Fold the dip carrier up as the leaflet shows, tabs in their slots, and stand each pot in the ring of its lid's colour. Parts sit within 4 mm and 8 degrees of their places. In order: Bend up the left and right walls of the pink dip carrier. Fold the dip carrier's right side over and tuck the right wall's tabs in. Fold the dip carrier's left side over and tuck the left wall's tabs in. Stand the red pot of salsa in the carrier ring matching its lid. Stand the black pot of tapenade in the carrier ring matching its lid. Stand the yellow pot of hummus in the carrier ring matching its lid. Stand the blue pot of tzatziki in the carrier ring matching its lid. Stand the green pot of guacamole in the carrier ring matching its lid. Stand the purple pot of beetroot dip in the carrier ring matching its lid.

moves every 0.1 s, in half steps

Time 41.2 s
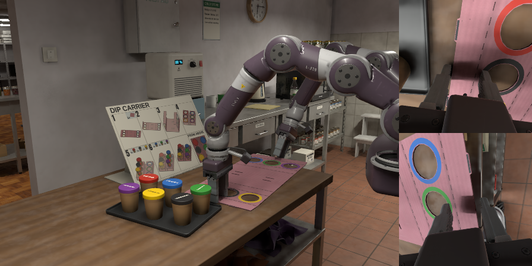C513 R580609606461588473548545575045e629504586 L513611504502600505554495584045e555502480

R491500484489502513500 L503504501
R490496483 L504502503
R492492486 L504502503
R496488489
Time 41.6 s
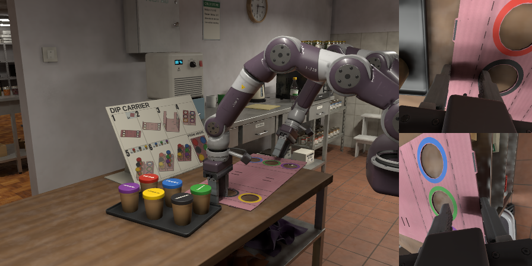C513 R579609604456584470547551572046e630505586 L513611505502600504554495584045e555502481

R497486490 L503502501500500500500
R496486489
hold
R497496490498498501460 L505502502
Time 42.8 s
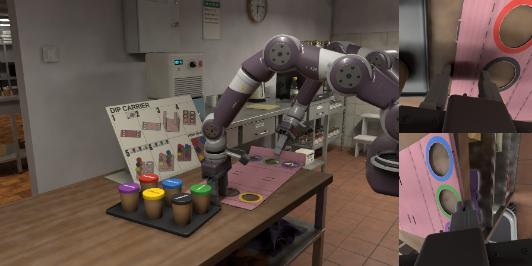C513 R578605603455584469546552572002e630503585 L513610505507598517553482583045e553501476

R514476508507500508500 L507488508523498496500
R514480508508500510500 L508492510520498496500
R510482506508500510500 L507496508515498494500
R506486503507500508500 L505496504511498496500
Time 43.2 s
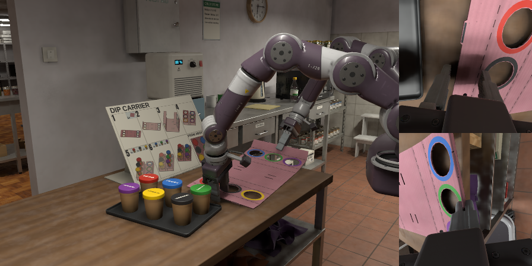C513 R581601605449582473543551575002e634499584 L514608506509594531551468580045e552501473

R505492502 L504496503
hold
R502498499
hold
L503498501
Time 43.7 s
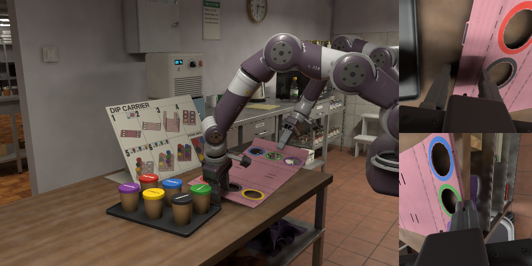C513 R581600605448581474542551575002e635498584 L515608507510594534551466579045e552501472

R500498496 L508498507502500499500
L514498513505500497500
R496506497497498495500 L514496513510498497500
R495514498492500490500 L509494509515496498500
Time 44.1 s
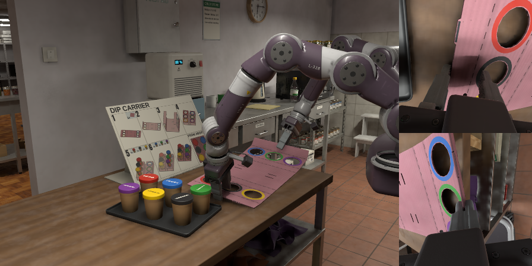C513 R581600606450582473543551575002e634498584 L516608509511592537550463578046e553501472

R494518497491500489500 L506492506518496499500
R494518497491500491500 L505492504519496501500
R495512496 L505492504514496501500
R498506497498500501500 L506496503509496500500
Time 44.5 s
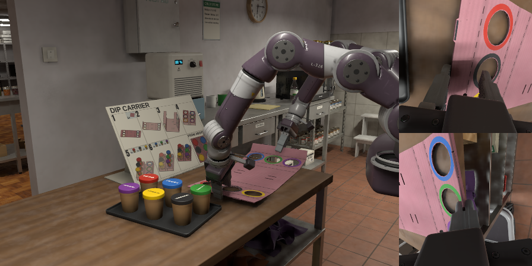C513 R580604606456584469547551572002e632502586 L516606510508588547548455575046e553500469

L506498503506498499460
L504498503503500498460
L507500505503500498469
hold
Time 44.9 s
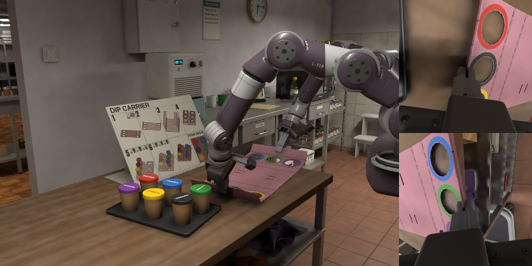C513 R580604606456584469546551572002e631503586 L517606510508587550547453575002e553500469

hold
hold
R496480493503498498500 L505478502503500498500
R490462487509498495500 L507456505
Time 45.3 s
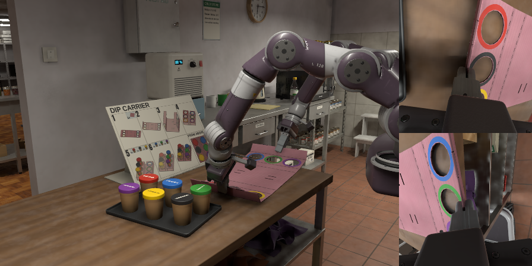C513 R580603606456585470547550573002e631501585 L517604510508586550547452574002e553499468

R486452476516498491500 L514444513496500505500
R482450469520500487500 L522444522485500511500
R477456463523500485500 L525448532479500516500
R476464461523498485500 L526458538477502515500
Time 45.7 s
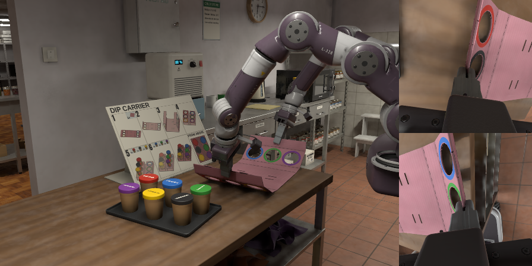C513 R577593601466593484551533580002e629489574 L520593514501592540549465579002e562487472

R476472461523498485500 L527468540475502516500
R477478463525498484500 L526476538473502517500
R477484463525500484500 L526480538473502517500
R478486464525500484500 L528484537473502517500
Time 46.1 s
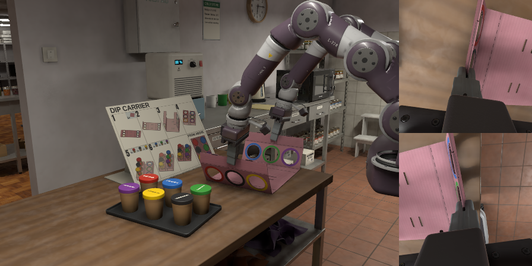C513 R572588594477597503553510584002e625482562 L525587522489597521553488584002e572482481

R478490464525498484500 L527488536473500517500
R477492463525498484500 L524492535473500517500
R478496464525498484500 L524496535475502516500
R480498468522498486500 L522498531478502514500
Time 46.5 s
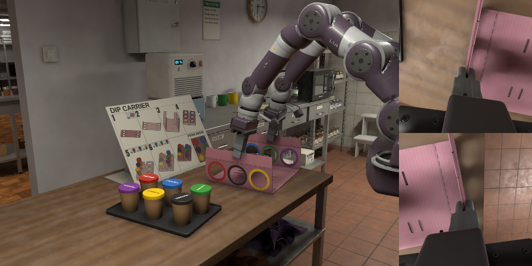C513 R568586586489597522553487584002e620482552 L530585529477597501553512584002e579482490

R487498480511500491500 L513498520487500510500
R497500495505500497500 L503500505
R512502514503500498500 L492502486497502504500
R523504529507500496500 L480504468494502506500
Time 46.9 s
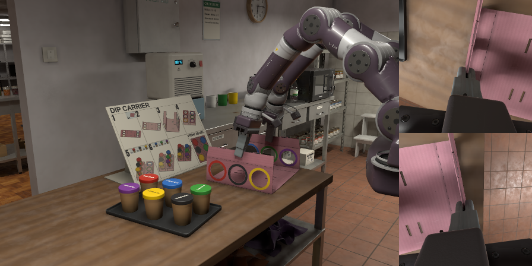C513 R567586586493596528552479583002e618483549 L530585531473596494553520583002e581484494

R529510539510500494500 L474510457490500508500
R532518544512500493500 L472516454489500509500
R529528543513500490500 L473526456487500510500
R527536540513500490500 L473534460487500510500
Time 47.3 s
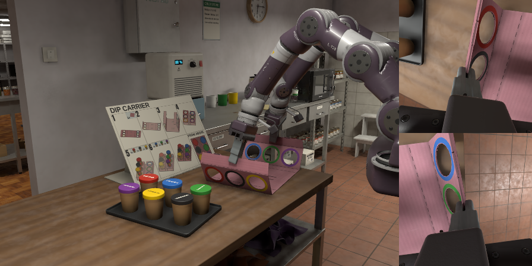C513 R573589595498593536551469581002e617485553 L525588521467594487551530581002e578485493

R523544533511500491500 L478542464486500508500
R522548527510500492500 L483546470488500507500
R517546518508500493500 L487546477490502506500
R513542511506500494540 L493540483493502504540
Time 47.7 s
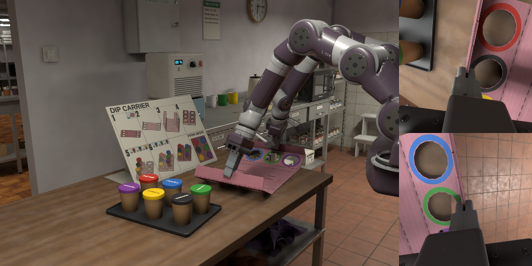C513 R577598602503589545549459577002e614492556 L520598515461590478549540577002e574492495

R507524505503500498540 L499524489497500502540
R504508500502500499539 L502508495498500501540
R503500498500500500500 L503500498500500500518
hold
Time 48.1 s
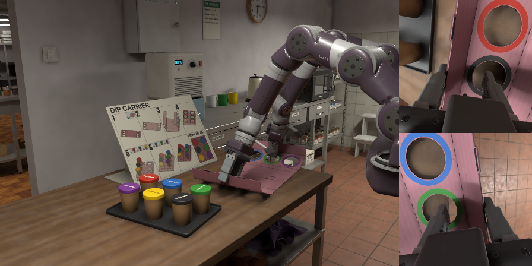C513 R578602603504588547548457577056e612495556 L520601514460589476548542577056e573495497

R501498497
R501498497498500501500 L500494500
R503492496488500507500 L503472501506500494500
R503486496477500515504 L504444503513500490500
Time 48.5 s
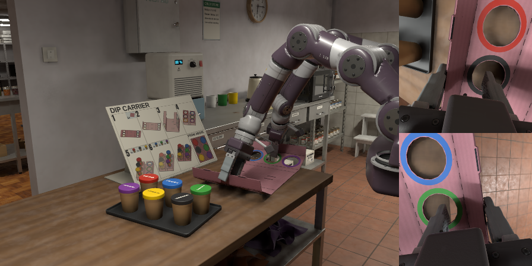C513 R578601602503590543549461578056e614493557 L520599514462590478549540577056e574493495

R503482494471500518500 L507418505518500488500
R503480494471500518503 L513410511523500485500
R503480494471500518500 L527442533529500482500
R503480494472500520504 L544484558529500479484
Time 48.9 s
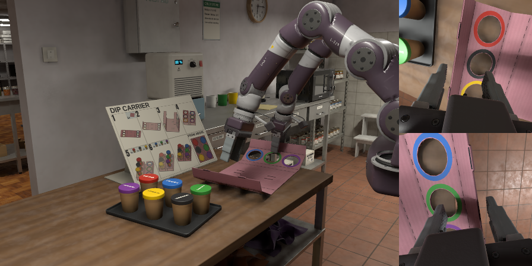C513 R578598601491597523553485584063e620488562 L523583518471596494552521582056e578481487

R503484494472500520500 L554512575531500478500
R502488492471500518500 L558522580531500478482
R503490489470500519500 L559528577531500478500
R504492486471500521503 L559534573533500477486
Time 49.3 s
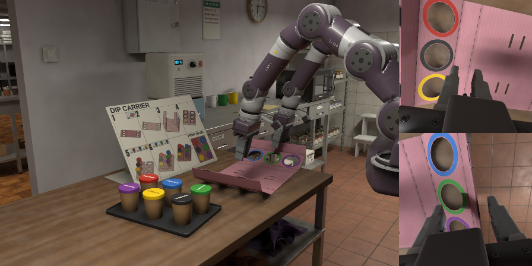C513 R579595599478597502553510584067e625486568 L534588535486598515553495584023e578483490

R503494485472498520500 L547554559533500477500
R502494483471498518500 L532572542530500481493
R504496482470500519500 L514572522524500486500
R503496485474500519500e512512518 L504560507517500490500e465546511
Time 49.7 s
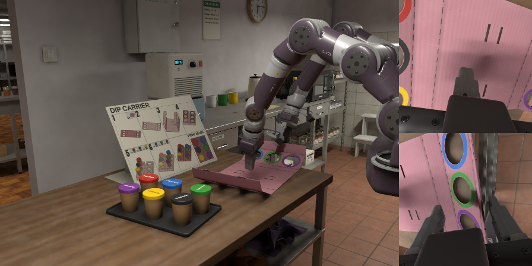C513 R579594596465592482550535579070e630488573 L541602545498594535551471581000e573492494

R503498489484500511500 L502534499510500494500
R502498495 L501512497
R503498496498500501500
hold
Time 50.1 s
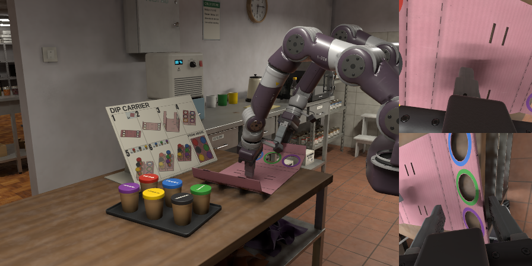C513 R579594595460588475548543576070e631489575 L541606545501592539550466580000e570495494

R501500497
R496510493497500502500 L501506497502500499500
R492520486495500503500 L500516496
R490526483496500505500 L500520496502500499500
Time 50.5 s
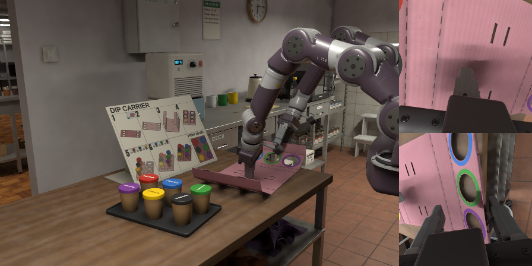C513 R578597594459587473548546575070e630491576 L541608545501592540550465579000e570497495

R490526483496500505500 L500518496503500498500
R491522484495500503500 L502510495
R490516483495500503500
R489498484496500505500
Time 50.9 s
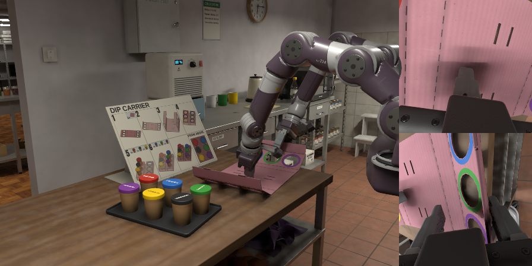C513 R576602591457585470546550573070e627496578 L541610545502591541550463579000e569499494

R490476483496500505500 L502506495
R485460474492500507500
R478452464490500506500
R470456455491500505500
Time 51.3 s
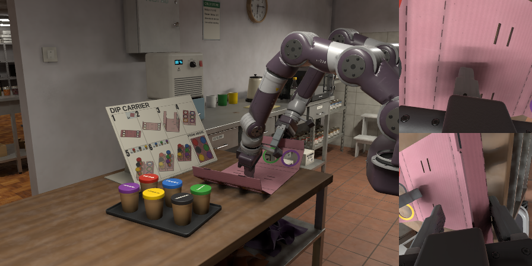C513 R573595586454582465544555570070e628492575 L541610545502591541550463579000e569499494

R466466448493498504500
R465482442489498509500
R466498443484500511500
R474518457487500510500
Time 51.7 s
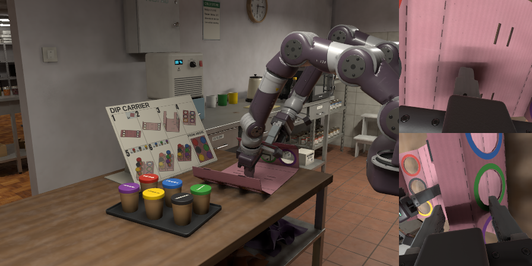C513 R566591574450576459541563566070e625491570 L541610545502591541550463579000e569499494

R485532474491500505500
R493524488495500503500
hold
hold
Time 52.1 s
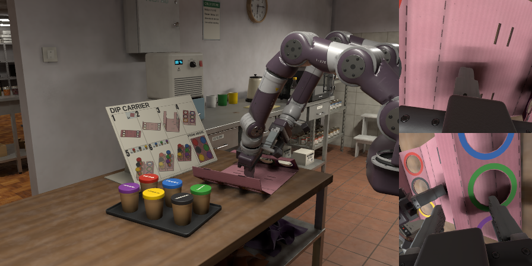C513 R564595571448573455539567563070e622495571 L541610545502591541550463579000e569499494

R501500497500500500478
hold
R501498497
hold
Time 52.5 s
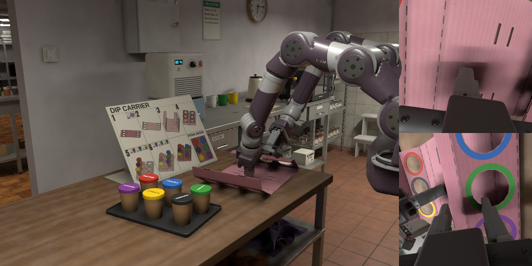C513 R564596571448573455539567563048e622495571 L541610545502591541550463579000e569499494

hold
hold
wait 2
R498500497
hold
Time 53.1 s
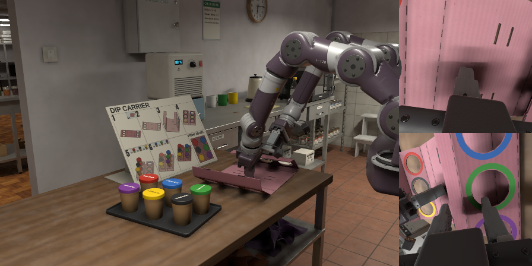C513 R564596571448573455539567563048e622495571 L541610545502591541550463579000e569499494

hold
hold
R490500506 L503508496
R480504513500500500496
R476506514
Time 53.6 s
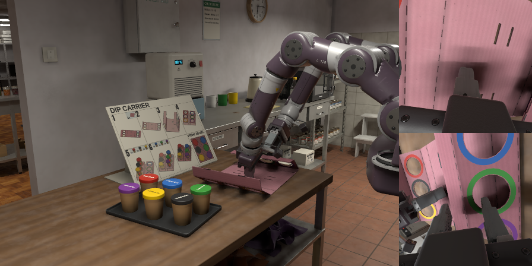C513 R562596572448573455540567563045e621497572 L541610544502591541550463579000e569499494

R477508508501502502496
R479510496 L503508496
R482512485
R485512481500500500503
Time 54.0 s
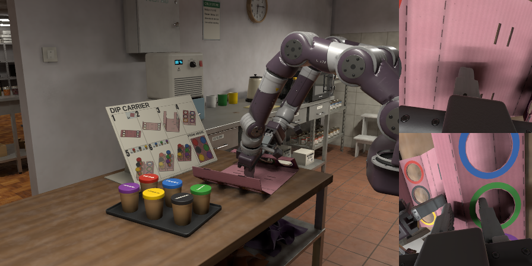C513 R557599572448573456540567563041e618500571 L541610544502591541550463579000e569499494

R488510482
R496508493503500498500
R504510503507500496497
R505506504
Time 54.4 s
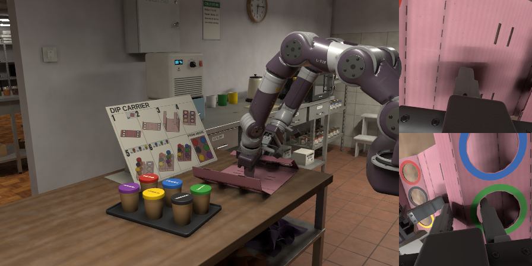C513 R556601570449575457540565565042e617501570 L541610544502591541550463579000e569499494

hold
hold
R500498500500500500476
hold
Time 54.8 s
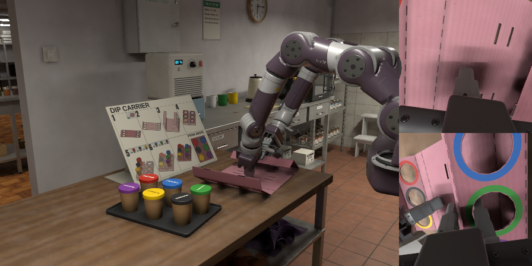C513 R556601571449575457541564565020e617501571 L541610544502591541550463579000e569499494

hold
hold
R499498498502500499496
hold
R499498498500502500500
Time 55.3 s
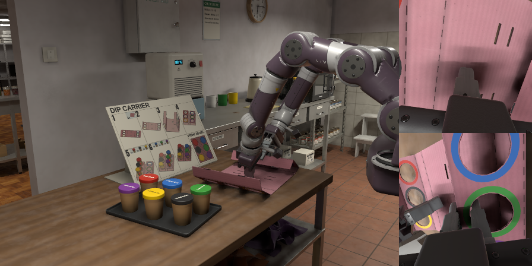C513 R556601571449575458540564565019e617501570 L541610544502591541550463579000e569499494

hold
hold
R499498494513502490500
R497498490526502481500
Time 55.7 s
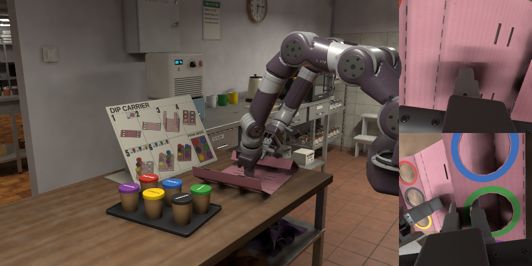C513 R556601571451578460542561567019e616500569 L541610544502591541550464579000e569499494

R493496483531500478500
R490496478529500479500
R488500475530500481500
R486504471532500480500
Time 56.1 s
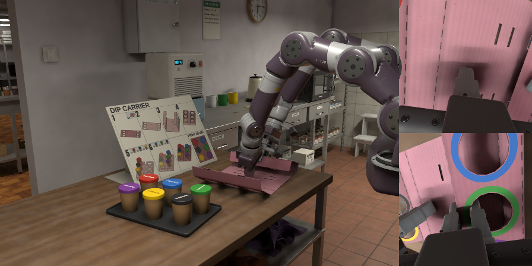C513 R554601567464591480550537578019e613493558 L541610544502591541550463579000e569499494

R484508468531500478500
R484514468529498479500
R489518476532498480500 L501508497
R494516485530498481500
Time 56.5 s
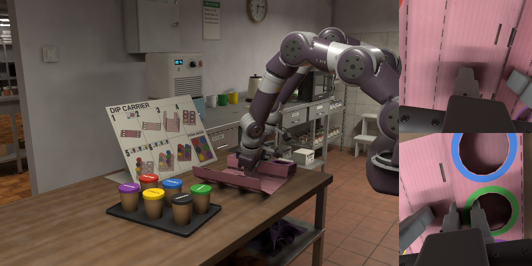C513 R551604562478597502554510584019e606494547 L541610544502591541550463579000e569499494

R499512494521498488500
R501506497
R504504500
R506504503
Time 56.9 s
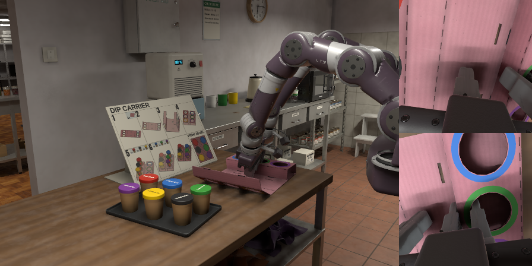C513 R550606561482598511554500584019e604496544 L541610544502591541550463579000e569499494

R507504505
R507504505
R508504507
hold
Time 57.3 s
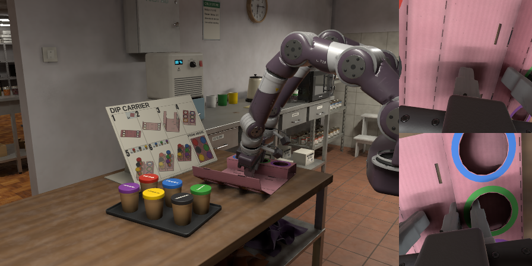C513 R551606563482598512554500584019e604496545 L541610544502591541550463579000e568499494

R503502498
R502502495
R502504495
R503504496
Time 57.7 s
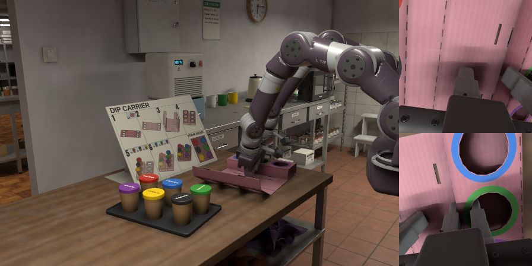C513 R551606563483598512554499584019e604496545 L541610544502591541550463579000e568499494

R503506496
hold
R503506498
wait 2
R503502496
R504496495499500498515
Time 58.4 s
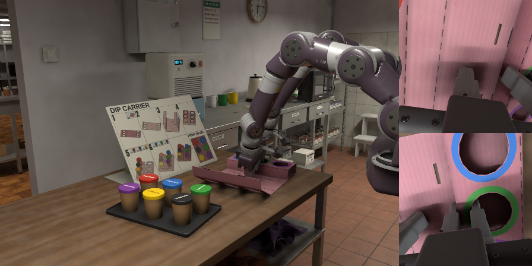C513 R551606563482598512554499584019e604496545 L541610544502591541550463579000e568499494

R504496495499500498510
hold
hold
R500494500 L501504497
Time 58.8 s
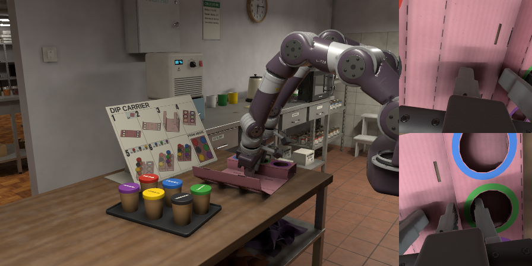C513 R551606562483598511554499584029e604495544 L541610544502591541550463579000e568499494

R500476500 L498482492
R502458499498500501500 L492456482
R511454499492500507500 L481432462501502502500
R521462500484500511494 L472424442502502499516
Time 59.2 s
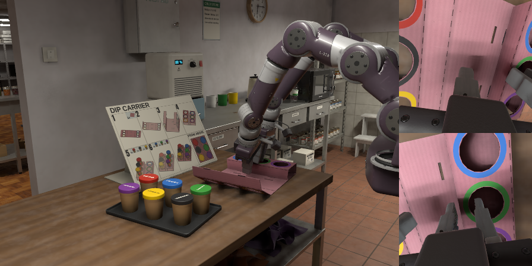C513 R552598562480598507554505584029e608490545 L538600538502591542550463578001e570492490

R527476503477500515500 L466426430503502496500
R530488509473500517491 L460430424503500496520
R531494510471500518500 L459434422503500496500
R532496508470500519494 L459438422503500496519
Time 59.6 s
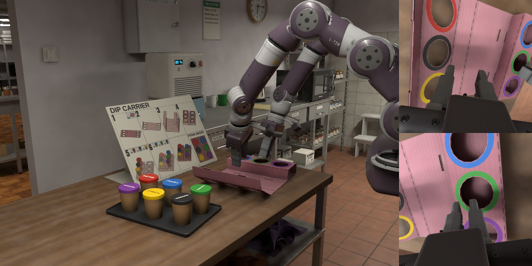C513 R558596564468594488552528581006e615486552 L529585522504589545550459577049e569482476

R527502508471500518500 L455456415503500496500
R522508506476500518494 L458482416504500495513
R511514503483500514500 L476524449506500494500
R504516503489500509500 L499558489506500494503
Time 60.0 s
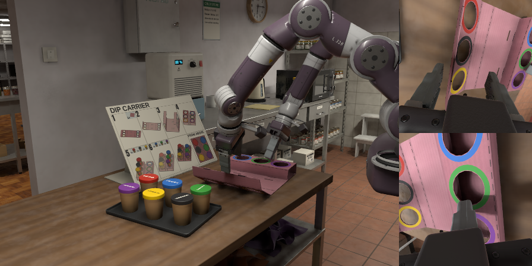C513 R562598565458587473548546575000e619489560 L523585509507587548548454575070e565482466

R501520502490500506500 L516564516507500496500
R503518501491500505500 L521554525505500497500
R504510500 L521540525
L517530523502500499500
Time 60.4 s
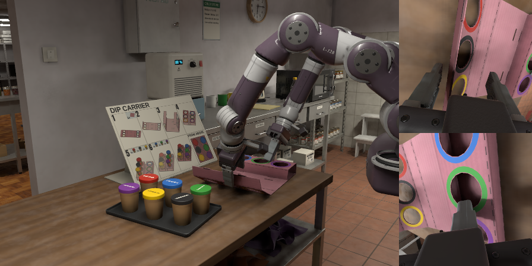C513 R561600565455584469546552572000e618492563 L526596514509586551547451573070e560490470

L516526521
L514522522502500499500
L513510520503500498500
L515498519505498497500
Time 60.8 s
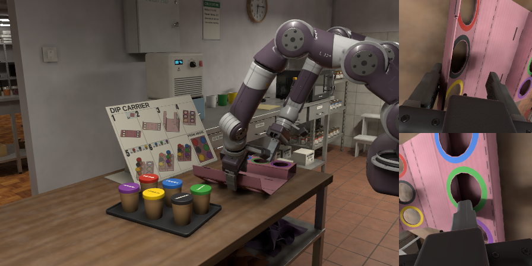C513 R561600565455584469546552572000e618492563 L529600519510584553546449572070e559493473

L517478523507498496500
L524464530510500494500
L530460541510502494500
L535464551509500495500
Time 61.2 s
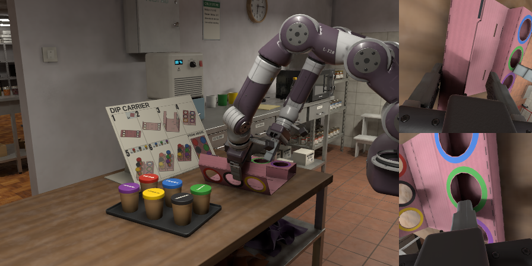C513 R562600565455584469546552572000e618492563 L534593526513580558544443569070e562490474

L539478558511500491500
L542496559515500489500
L532522544513500490500
L519536526510500494500
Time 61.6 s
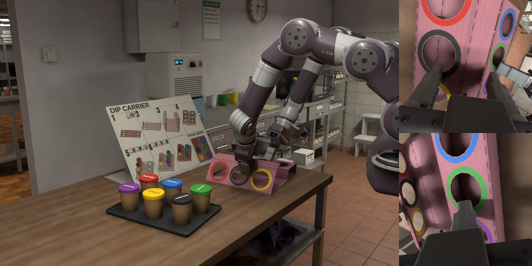C513 R562600565455584469546552572000e618492563 L541594537518574565541435564070e564492480

L509526511507500496500
hold
L502500499
L502500499501500502478
